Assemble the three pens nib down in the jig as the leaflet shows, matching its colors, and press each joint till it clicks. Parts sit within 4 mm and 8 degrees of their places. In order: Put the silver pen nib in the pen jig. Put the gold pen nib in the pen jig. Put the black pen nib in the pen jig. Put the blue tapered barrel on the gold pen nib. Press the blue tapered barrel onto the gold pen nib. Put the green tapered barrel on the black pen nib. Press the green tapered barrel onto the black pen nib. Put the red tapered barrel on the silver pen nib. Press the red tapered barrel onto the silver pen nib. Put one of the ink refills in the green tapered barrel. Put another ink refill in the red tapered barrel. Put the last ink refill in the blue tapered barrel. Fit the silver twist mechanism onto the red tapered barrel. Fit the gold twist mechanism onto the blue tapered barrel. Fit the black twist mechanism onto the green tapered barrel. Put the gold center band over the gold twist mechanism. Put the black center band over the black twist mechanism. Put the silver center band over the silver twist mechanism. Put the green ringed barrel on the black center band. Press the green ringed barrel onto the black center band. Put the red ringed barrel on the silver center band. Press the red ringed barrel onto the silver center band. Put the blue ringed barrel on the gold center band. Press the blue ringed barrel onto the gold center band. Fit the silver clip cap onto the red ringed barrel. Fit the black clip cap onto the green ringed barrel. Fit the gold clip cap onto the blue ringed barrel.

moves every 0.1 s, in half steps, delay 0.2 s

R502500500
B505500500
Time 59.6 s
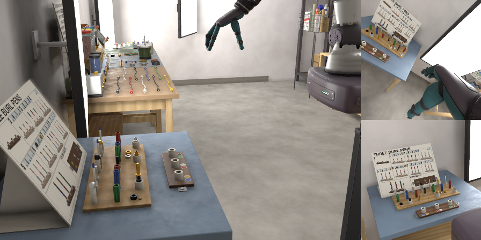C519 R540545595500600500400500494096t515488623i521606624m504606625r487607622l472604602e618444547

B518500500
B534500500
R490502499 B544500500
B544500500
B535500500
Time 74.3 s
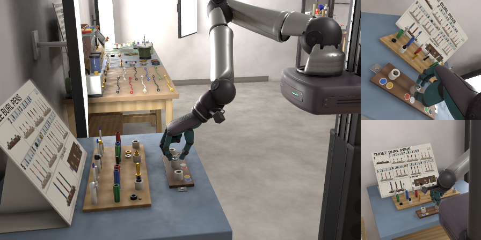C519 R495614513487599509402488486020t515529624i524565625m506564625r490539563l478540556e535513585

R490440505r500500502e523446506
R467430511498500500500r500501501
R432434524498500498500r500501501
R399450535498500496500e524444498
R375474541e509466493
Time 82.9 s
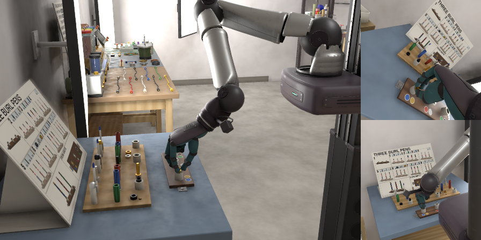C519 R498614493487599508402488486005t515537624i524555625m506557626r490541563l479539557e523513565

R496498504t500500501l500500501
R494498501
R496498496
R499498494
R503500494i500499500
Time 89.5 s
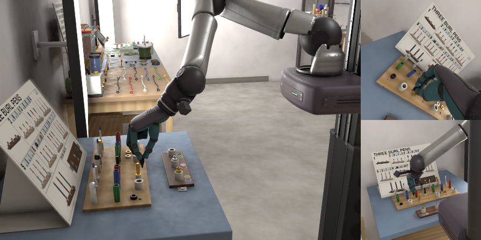C519 R473600488489599507401490486001t515539625i524555626m507556626r490541560l479541554e525503564

R557500640e588472607
R558508637e591480602
R556518632e589492593
R551530620e582506583
R541536595e564516567
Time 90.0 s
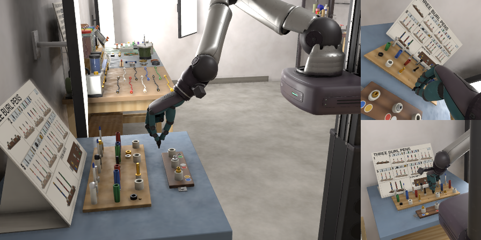C519 R484598515489599506401490486001t515539625i524555626m507556626r490541560l479541554e541496585

R530536562e540524547
R517528535
R509518515
R505510506
hold
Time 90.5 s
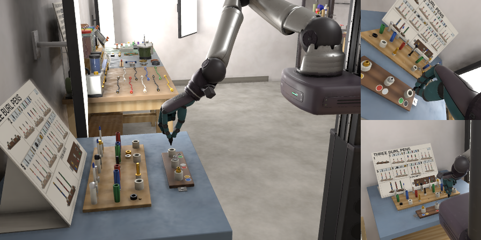C519 R491604532489599506401490486001t515539625i524555626m507556626r490541560l479541554e553499597

hold
hold
hold
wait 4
R502506498502500504500
R504512496503500506500
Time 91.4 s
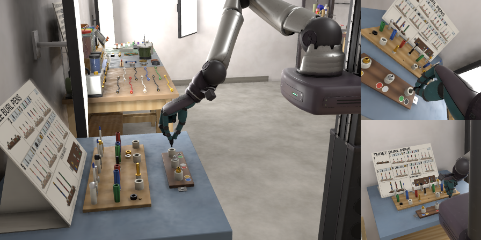C519 R492606533490599507401491486001t515539625i524555626m507556626r490541560l479541554e553500598

R506520495503500506500
R504526498
R504528498502500502500
R502530500
R502528500e490536503
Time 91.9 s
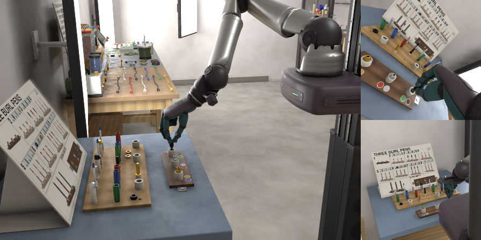C519 R492609532487599508402488486001t515539625i524555626m507556626r490541560l479541554e552504598

R502524500
R502516500
Rt500508498r500500499
hold
hold
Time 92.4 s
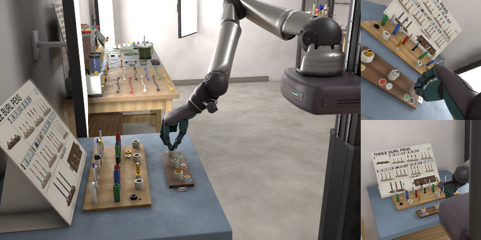C519 R492614532487599509402488486001t515539625i524555626m507556626r490541560l479541554e550510599

Rt500506498m500497498
R502498500t500502499i500499499m500499499
R500498502t500499500i500501500m500501500
R500498504t500497500i500503500m500503500
R498498502
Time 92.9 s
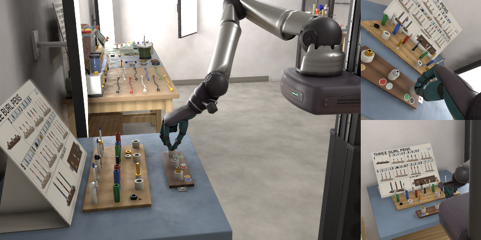C519 R492614532487599509402488486002t515539625i524555626m507556626r490541559l479541554e550510599

R498498500
R498500496m500500501
R499500494m500499500
R503500494i500499500
R505498493t501500500
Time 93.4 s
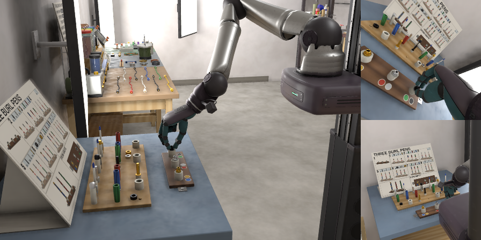C519 R491614533487599509402488486008t515536625i524558626m507559627r490541559l479541554e550510599

R508498497
R508498499
R507500505
R505500508r500500501l500500501
R501500508
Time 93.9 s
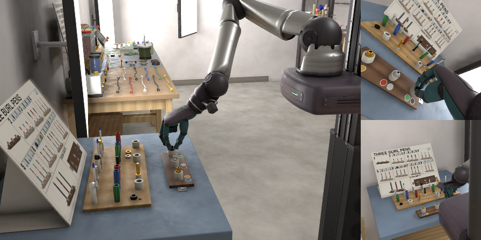C519 R492614532487599508402488486007t516536625i524557626m507558626r490541559l479541554e549510599

R498498504
R498498500
R500498496
hold
hold
